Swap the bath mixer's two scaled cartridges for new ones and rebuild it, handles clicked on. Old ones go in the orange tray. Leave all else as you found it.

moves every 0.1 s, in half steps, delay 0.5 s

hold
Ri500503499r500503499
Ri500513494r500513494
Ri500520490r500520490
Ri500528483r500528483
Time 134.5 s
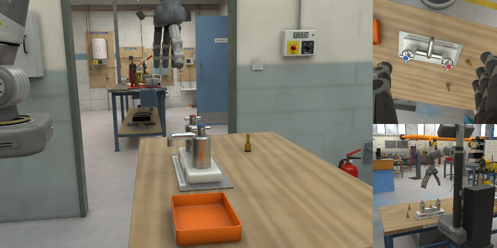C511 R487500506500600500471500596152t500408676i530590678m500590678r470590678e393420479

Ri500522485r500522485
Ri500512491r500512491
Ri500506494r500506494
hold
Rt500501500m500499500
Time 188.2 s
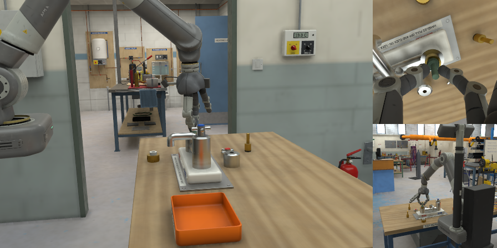C511 R503553527503599510527489596013t500479676i530622660m500515678r470625657e422433491

Rt500529483i500493506m500454470r500492506
Rt500530483i500494504r500492506
Ri500495503m500454470r500492506
Rt500529484i500496503r500492505
Ri500493505r500492505
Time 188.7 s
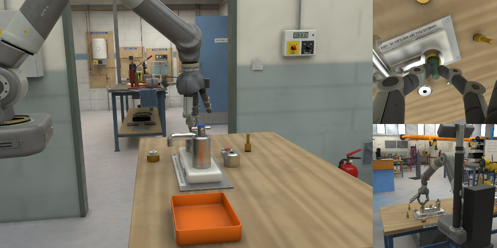C511 R503553527503599510528489596006t500484676i530620661m500513678r470623659e422433491

Rr500492505
Ri500499501r500492505
Rr500492505
hold
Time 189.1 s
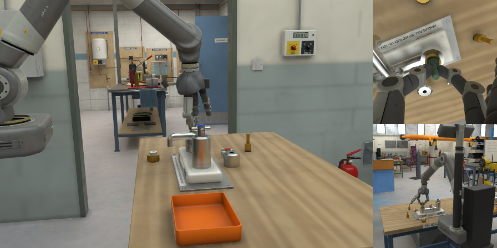C511 R503553527503599510528489596005t500484675i530610668m500512678r470613666e422433491

hold
R500492500
R500486500r500501499
R500480500
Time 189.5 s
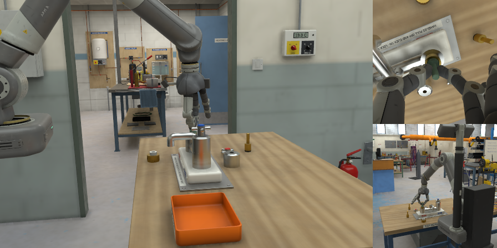C511 R503553527503599510528489596005t500484675i530605672m500512678r470603672e422433491

R500478498
R500478498r500498500
R500470500
R500462500r500496501
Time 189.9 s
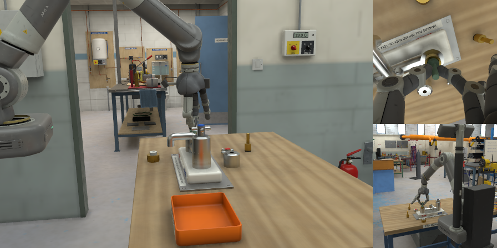C511 R503553527503599510528489596005t500484675i530606672m500512678r470598676e422433491

R498462500
R498480498
hold
R500506500
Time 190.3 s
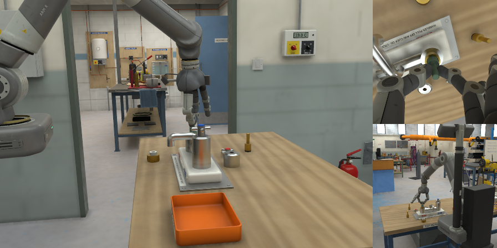C511 R503550527503599510528489596005t500484675i530606672m500512678r470598675e420432490

hold
R498496498
R500464486
R501434470
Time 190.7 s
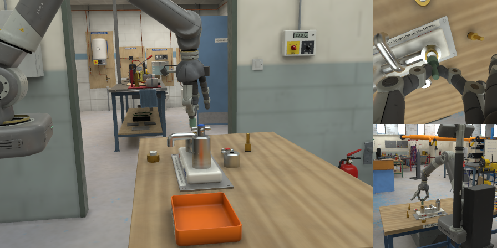C511 R503543527503599511527489596005t500484675i530606672m500512678r470594676e418430489

R501430443500502500500
R502440419
R504454406
R504468397
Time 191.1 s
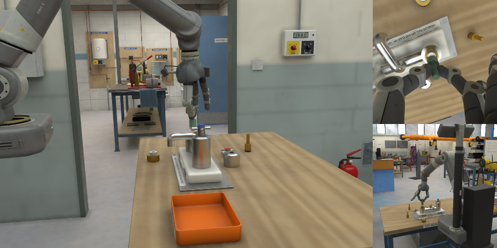C511 R503543527503599510527489596005t500484675i530606672m500512678r470594676e418430489

R504480395
R504488395
R504496393500500500500
R504502393
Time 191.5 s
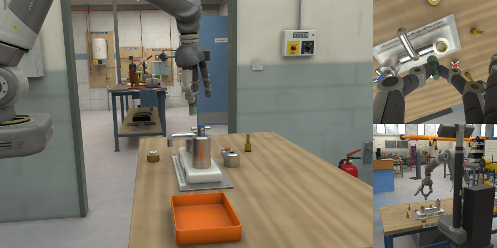C511 R503529515504599510528489595005t500484675i530606672m500512678r470594676e411426484

R504508393500502500500
R504512393
R504516393
R504522395
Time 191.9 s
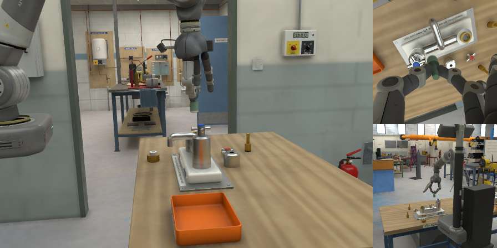C511 R504524492503599511528489595005t500484675i530606672m500512678r470594676e408424478

R502530397
R503534399
R503540401
R502550407
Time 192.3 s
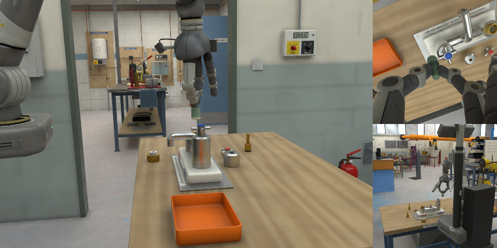C511 R505525468504599511529488595005t500484675i530606672m500512678r470594676e410425472

R503562417
R503570430
R501570454498502500500
R502562476
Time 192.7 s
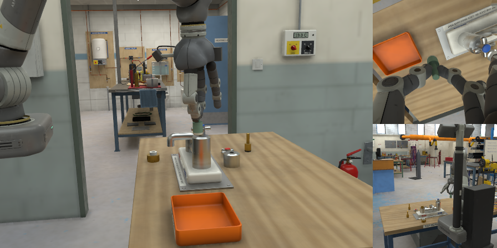C511 R506532445503599511529488595005t500484675i530606672m500512678r470594676e415428464

R499536492
hold
hold
R500498502500500498500
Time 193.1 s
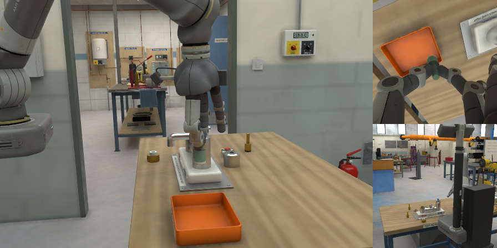C511 R506545426503599512529488595005t500484675i530606672m500512678r470594676e423435456

hold
R500498500
hold
hold
